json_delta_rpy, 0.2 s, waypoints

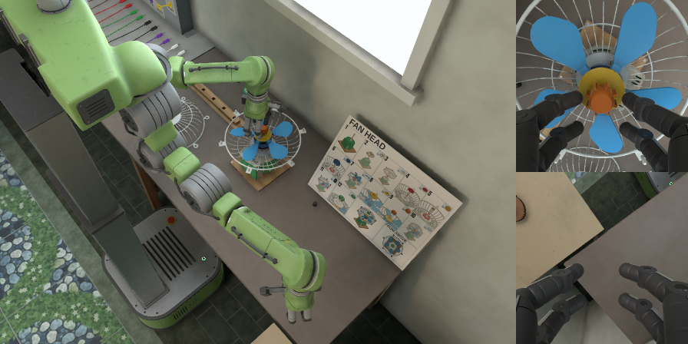R 122 -670 208, 0 1 -100, 56 83 1, 36, tips 19 -26 147, 18 26 146, -18 26 147, -18 -26 147. L 422 -180 208, 0 0 -100, -87 -50 0, 40, tips 18 28 147, 18 -28 147, -18 -28 147, -18 28 147. Base. Camera -165 -854 1350, 35 40 -84, 75 -66 0

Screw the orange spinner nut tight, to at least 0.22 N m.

{"right": {"position": {"x": 0.2, "y": 0.0, "z": 0.0}, "rotation": {"roll": -0.1, "pitch": 0.0, "yaw": 0.0}, "thumb": {"thumb_x": 0.0, "thumb_y": 0.2, "thumb_z": 0.0}, "index": {"index_x": 0.0, "index_y": -0.1, "index_z": 0.0}, "middle": {"middle_x": 0.0, "middle_y": 0.3, "middle_z": 0.2}, "ring": {"ring_x": 0.0, "ring_y": 0.6, "ring_z": 0.1}}, "left": {"position": {"x": -0.9, "y": -0.9, "z": -0.8}, "rotation": {"roll": 0.0, "pitch": 0.1, "yaw": 3.6}, "thumb": {"thumb_x": 0.0, "thumb_y": 0.1, "thumb_z": 0.0}, "index": {"index_x": 0.0, "index_y": 0.2, "index_z": 0.0}, "middle": {"middle_x": 0.0, "middle_y": 0.1, "middle_z": -0.1}, "ring": {"ring_x": 0.0, "ring_y": 0.3, "ring_z": 0.1}}, "base": {"forward": -0.1, "left": 0.0, "turn_left": 0.0}}
